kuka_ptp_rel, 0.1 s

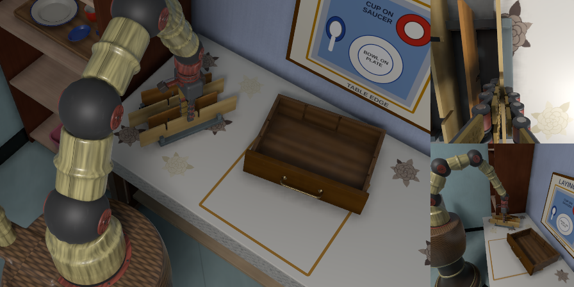R joints -7 31 36 82 0 31 42, 617 75 77, 0 0 -100, -56 -83 0, 4. Torso joints 276. Base. Camera -355 -478 1471, 53 25 -81, 46 -88 3

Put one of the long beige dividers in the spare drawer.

PTP_REL {A1 0.04, A2 -0.89, A3 -0.26, A4 0.44, A5 0.01, A6 0.70, A7 -0.05}
GRIP(0.0)
